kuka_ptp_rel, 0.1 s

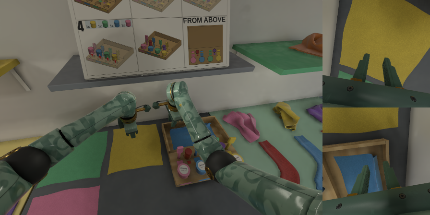R joints 45 -1 -13 79 134 138 45, 572 -164 100, 15 1 -99, 98 11 15, 29. L joints 69 9 -70 74 88 -112 10, 547 37 98, 14 2 -99, -98 -10 -14, 29. Torso joints 335. Base. Head -12 42. Camera 149 -18 598, 73 -16 -67, -21 -98 0

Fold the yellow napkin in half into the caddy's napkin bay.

R: PTP_REL {A1 -0.58, A2 -0.90, A3 -0.84, A4 0.74, A5 -1.67, A6 1.60, A7 1.75}
R: GRIP(33.9)
L: PTP_REL {A1 -0.35, A2 1.97, A3 0.33, A4 1.21, A5 1.32, A6 -0.51, A7 -1.94}
L: GRIP(34.1)
